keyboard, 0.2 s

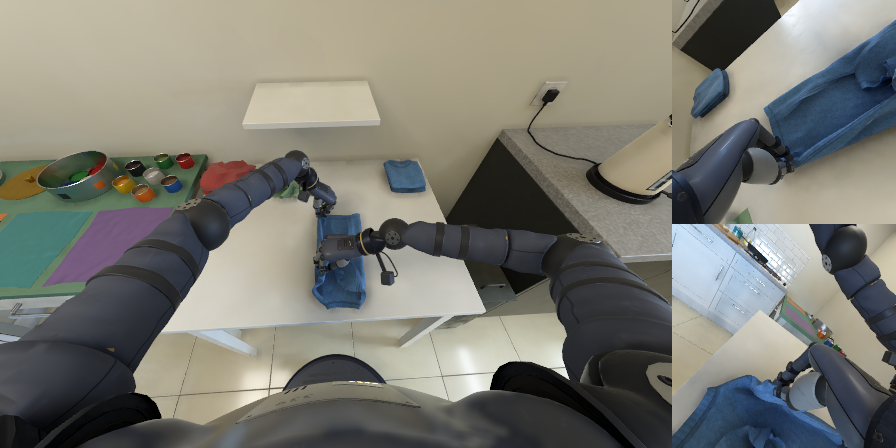R -32 571 276, -36 93 0, -93 -36 -1, 0, tips 16 40 125, 22 51 126, 8 50 126, -13 47 122, -27 49 110. L -54 612 502, -23 97 -3, -96 -24 -13, 0, tips 15 -40 125, 21 -54 127, 2 -50 124, -12 -47 122, -28 -49 109. Base. Camera 652, 0 80 60, 100 0 0

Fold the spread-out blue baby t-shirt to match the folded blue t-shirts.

R> d14 f9 j3 L> d4 f2 q1 j2
